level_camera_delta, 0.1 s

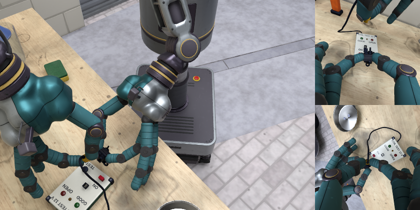R -176 587 323, 36 93 -9, -90 32 -29, 7, tips 0 -19 231, 37 124 232, 0 16 234, -37 125 232. L -141 687 393, -60 54 -60, -78 -21 59, 20, tips 0 27 231, 37 -124 232, 0 -21 234, -37 -124 232. Camera 1682, 0 78 63, 100 0 0

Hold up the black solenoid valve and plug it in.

R500500500500500500493t500528486i500500500m500457476r500500500 L502495485488511512485t500471487i500500500m500544477r500500500
